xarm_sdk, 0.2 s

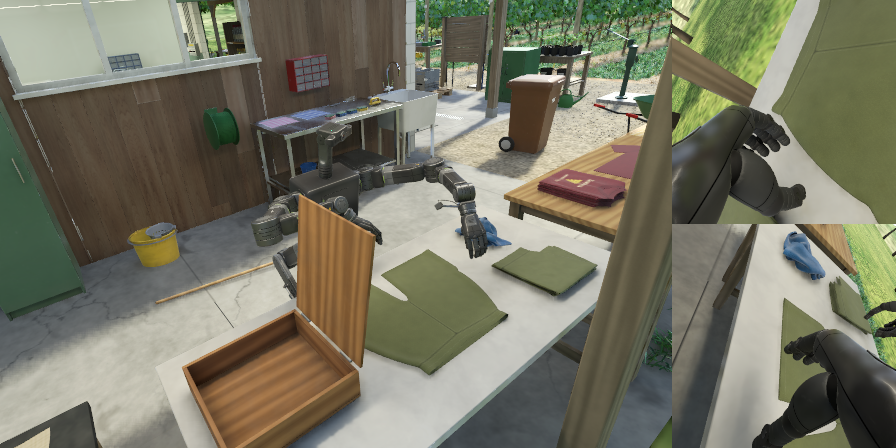R 337 -25 123, 9 -3 -100, 34 94 0, 96, tips 15 -12 123, 21 106 124, 4 106 125, -13 107 122, -28 104 102. L 677 214 137, 8 10 -99, -80 60 0, 49, tips 15 -15 124, 21 -79 126, 4 -79 125, -12 -80 122, -28 -82 109. Base. Camera 1461 -901 982, -74 49 -47, 59 80 -9
right.set_servo_cartesian([336.6, -25.4, 123.1, 180.0, 5.2, 159.9])
right.set_gripper_position(850)
right.move_thumb(15.0, -12.1, 123.1)
right.move_index(21.1, 105.7, 124.2)
right.move_middle(4.0, 106.3, 125.3)
right.move_ring(-12.5, 106.7, 121.6)
right.move_little(-28.1, 104.4, 102.2)
left.set_servo_cartesian([677.4, 213.6, 137.4, 180.0, 7.3, -126.9])
left.set_gripper_position(437)
left.move_thumb(15.3, -14.9, 124.2)
left.move_index(21.0, -79.0, 125.5)
left.move_middle(4.2, -79.4, 125.1)
left.move_ring(-12.4, -80.1, 121.6)
left.move_little(-27.5, -81.8, 109.5)
base.move(0.0, 0.0, 0.0)

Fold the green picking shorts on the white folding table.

right.set_servo_cartesian([336.8, -25.5, 123.0, 180.0, 5.2, 159.9])
right.move_thumb(14.9, -12.0, 123.1)
right.move_ring(-12.6, 106.7, 121.6)
left.set_servo_cartesian([697.1, 196.7, 119.0, 179.9, 7.9, -129.4])
left.set_gripper_position(438)
left.move_thumb(15.5, -14.6, 124.3)
left.move_index(20.9, -78.9, 125.6)
left.move_middle(4.1, -79.8, 125.4)
left.move_ring(-12.4, -79.9, 121.6)
left.move_little(-27.6, -82.1, 109.6)
